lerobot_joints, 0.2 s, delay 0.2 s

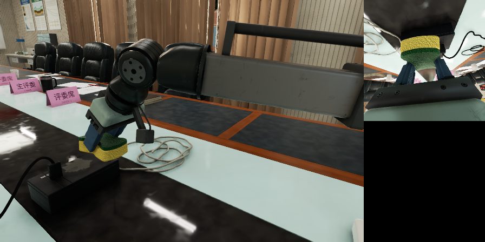R joints -68 96 178 184 -15 -60 24, 460 896 158, 42 46 -78, -74 67 0, 46. Camera -5 790 359, 93 -15 -33, -15 -99 1
{"j1.pos": -68.2, "j2.pos": 95.9, "j3.pos": 177.9, "j4.pos": 183.7, "j5.pos": -14.6, "j6.pos": -60.2, "j7.pos": 23.6, "grip.pos": 49}

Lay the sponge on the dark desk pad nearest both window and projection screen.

{"j1.pos": -66.6, "j2.pos": 96.4, "j3.pos": 166.7, "j4.pos": 172.5, "j5.pos": -13.5, "j6.pos": -60.2, "j7.pos": 21.7, "grip.pos": 48}
